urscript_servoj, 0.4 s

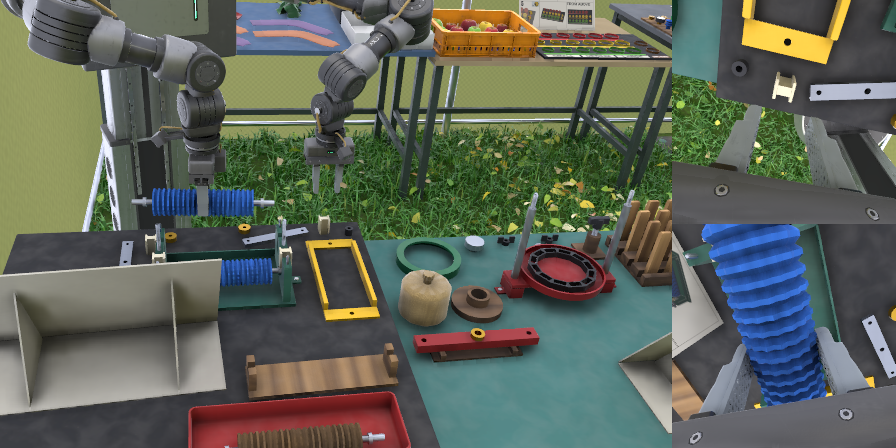R joints 94 3 -110 95 -70 3 114, 479 -31 208, 0 0 -100, -93 38 0, 54. L joints 84 45 -115 120 -67 -18 -36, 400 297 133, 0 0 -100, -31 -95 0, 40. Torso joints 871. Base. Camera 1657 -414 957, -72 43 -54, 47 88 7
servoj([1.6454, 0.0465, -1.9266, 1.6606, -1.2169, 0.0440, 1.9953]) # right
rq_move(130) # right
servoj([1.4647, 0.7783, -2.0013, 2.0889, -1.1610, -0.3115, -0.6200]) # left
rq_move(162) # left
set_torso([0.871])
set_base([0.000, 0.000, 0.0000])

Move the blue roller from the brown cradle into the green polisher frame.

servoj([1.5130, -0.0674, -1.9785, 1.5333, -1.1627, -0.0469, 1.9209]) # right
rq_move(153) # right
servoj([1.4716, 0.7771, -2.0016, 2.0953, -1.1653, -0.3078, -0.6119]) # left
set_torso([0.869])
